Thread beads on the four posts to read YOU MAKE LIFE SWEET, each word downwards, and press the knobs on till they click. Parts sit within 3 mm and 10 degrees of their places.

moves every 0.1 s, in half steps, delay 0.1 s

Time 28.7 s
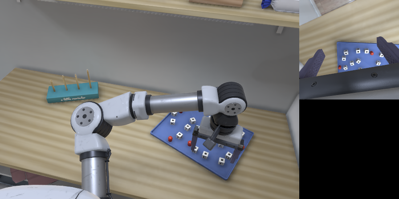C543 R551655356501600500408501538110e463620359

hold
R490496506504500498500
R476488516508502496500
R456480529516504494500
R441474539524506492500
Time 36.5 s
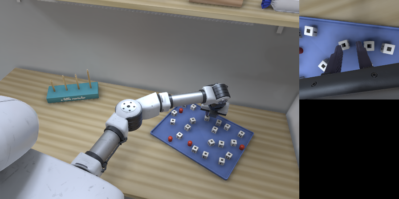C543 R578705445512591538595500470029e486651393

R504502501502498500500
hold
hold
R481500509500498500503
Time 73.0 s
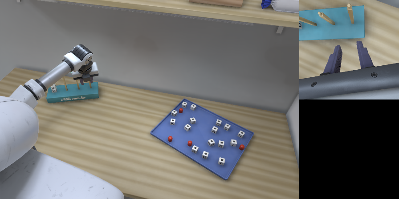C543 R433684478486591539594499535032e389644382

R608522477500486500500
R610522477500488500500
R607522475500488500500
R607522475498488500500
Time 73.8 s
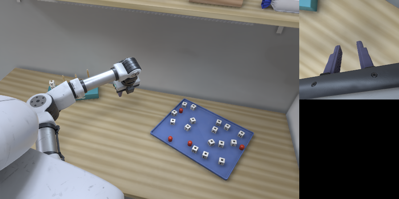C543 R478693467480591536586499551032e415647397

R608524477500488500500
R608522477500488498500
R608522477500486500500
R608524477500486500500
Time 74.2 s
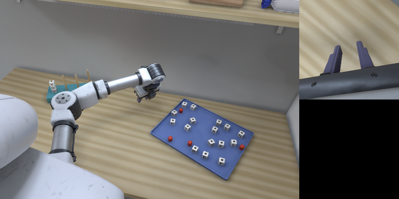C543 R501698463476591533581499559032e434649402

R607524475500488500500
R603524476500488500500
R600522479500490500500
R586518481502492500500
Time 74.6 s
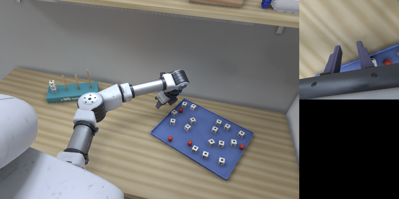C543 R522703458473591530575500566032e456651402

R570514484502492498500
R551510489
R534506494500498500500
R516504497
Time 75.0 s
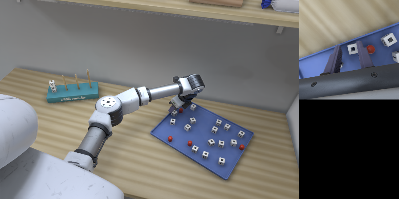C543 R534705455473591530572499569032e468652400

hold
R500500500
hold
R500502500
R500510500
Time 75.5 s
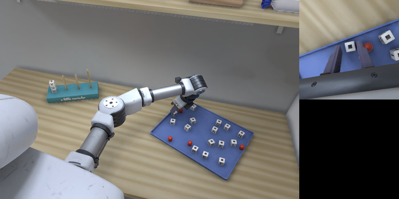C543 R535706455472591530573499569032e469652399

R500518502
R500526502
R500528500
R500524500
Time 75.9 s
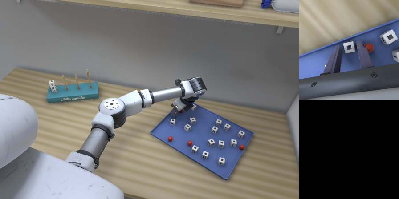C543 R535710455473591530573499569032e469655399

R500516500
hold
R500502500
R500500500500500500468
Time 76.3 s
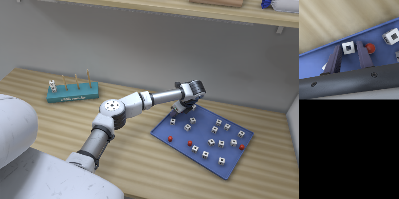C543 R535712455472591530572499569032e469656399

hold
hold
hold
hold
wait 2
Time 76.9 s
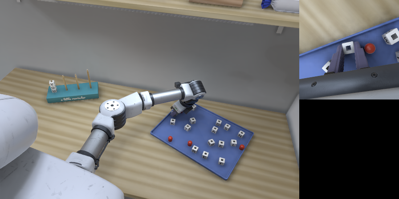C543 R535712455472591530572499569021e469656399

hold
R500476500
R496454501
R481440505
R461440511500502500500
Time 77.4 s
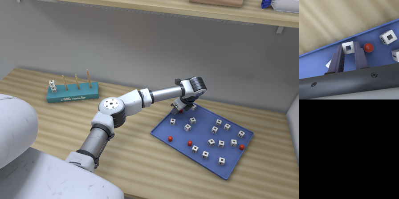C543 R533705456472591530573499569021e467652400

R432448518500506500500
R407458524500510500500
R393470527498514500500e390492509
R391476527498514500500
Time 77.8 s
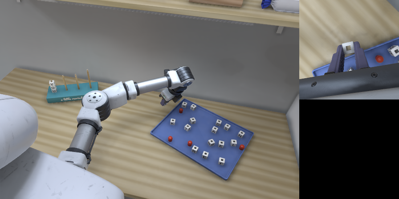C543 R516696460475591532577499564021e449648402

R391478529500514500500
R391478529500514500500
R391478527500514500500
R391478527498514500500
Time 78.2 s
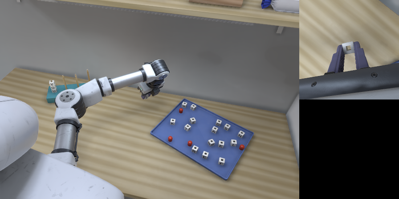C543 R493691466478591535583499555021e428646401

R391476529500514500500
R389478529500514500500
R389478529500514500500
R391478527500514500500
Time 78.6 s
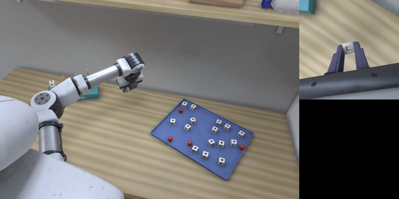C543 R470686472482591537589499546021e410644395

R393478527500514500500
R391478529500514502500
R389478529500514502500
R391478529500514500500
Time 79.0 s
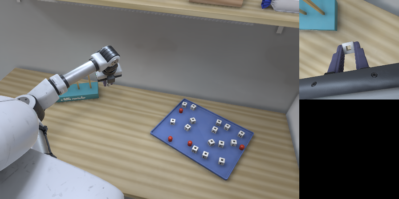C543 R448682478485591539593500537021e398642388

R391478527500514500500
R391478527500514500500
R389478527500514500500
R391480529500514500500e474508478
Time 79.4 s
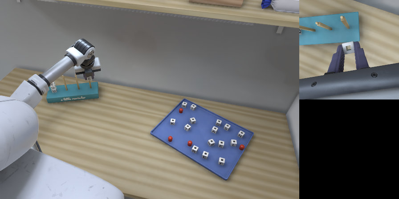C543 R425677484489591540596499527021e389642382

R393488529502514500500
R397496526500512500500
R410500522500510502500
R428502519500508502500
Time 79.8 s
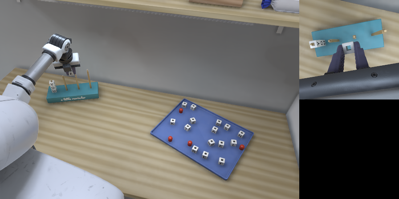C543 R404675489493591541598499519021e386643380

R447506513500506500500
R465504510
R483502505
hold
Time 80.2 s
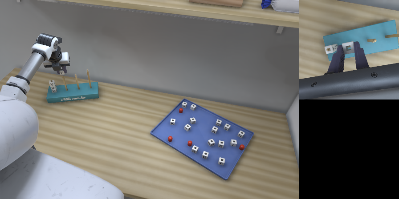C543 R396676492494591541599499516021e387643380

R500500500
hold
R500504500
R500518500
R498532500
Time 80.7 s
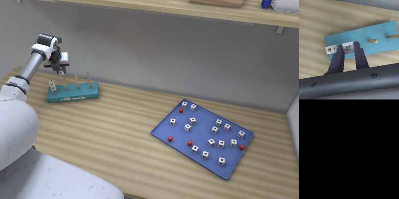C543 R396677492494591541599500516021e386644380

R498532500
R500524500
R500512500
hold
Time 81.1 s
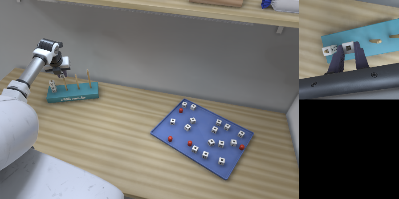C543 R395683492494591541599499516021e386647380

hold
hold
R500514500
R500534500
R500556500
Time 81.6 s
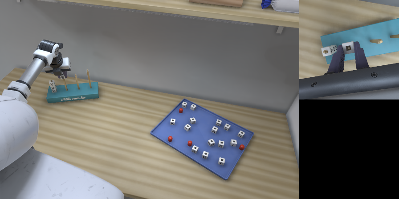C543 R395686492494591541599500516021e385648380

R500566500
R500570500
R500564500
R500548500
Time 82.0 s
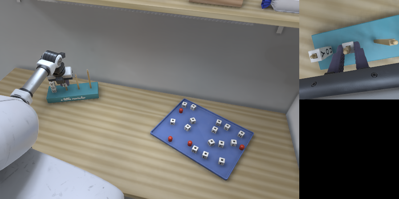C543 R395699492494591541599499516021e384655379

R500534500500500500511
R500516500
hold
hold
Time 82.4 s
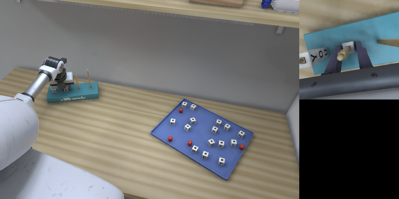C543 R395704492494591541599500516032e384657379

hold
hold
R500478500
R500452500
R500420500
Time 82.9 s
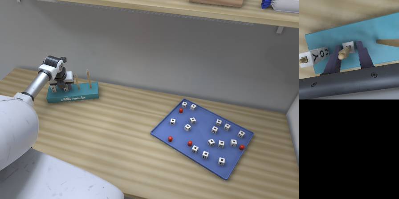C543 R395699492494591541599500516032e384655379

R500404500
R502404500
R510420496
R531446489500502500500
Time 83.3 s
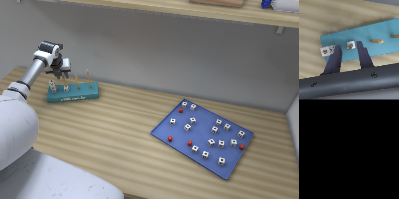C543 R396681491494591541599500516032e386645380

R555470480500504500500
R580494472500506500500
R596512467500508500500
R603522462500508500500e493518495
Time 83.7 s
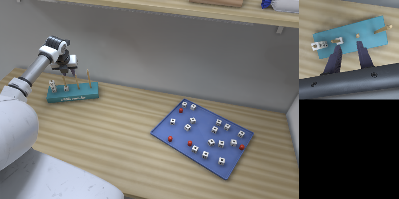C543 R411678486495591542599500512032e384644378

R605524462500508500500
R605524462500508500500
R607526461498510500500
R605524462498510498500
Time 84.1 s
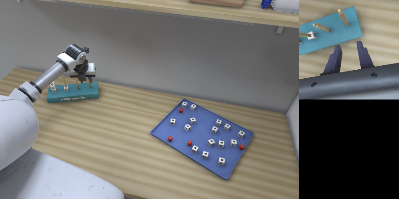C543 R433683478497591542600500506032e385647379

R605524462500510498500
R605524462500508500500
R605524462500508500500
R607524463500510500500
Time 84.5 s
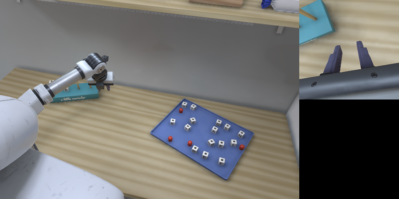C543 R455688469500591542600500500032e390648383

R605524462500510500500
R605524462498510498500
R605524462498508498500
R605524462500508500500
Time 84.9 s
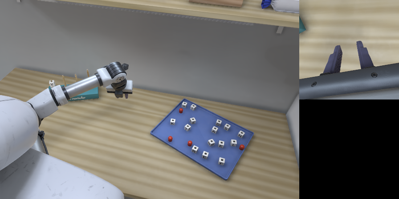C543 R477693461504591541600499493032e399650390

R605524462500510500500e556514531
R605524462500510500500
R605524462500508500500
R605522462500508500500
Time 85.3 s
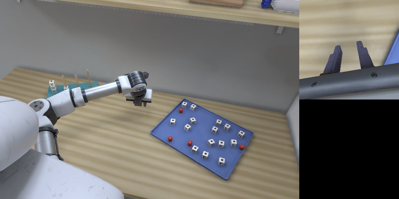C543 R499698453506591541599500487032e411652396

R605524462500510500500
R603524462500510498500
R597522465500508498500
R582518470500506500500
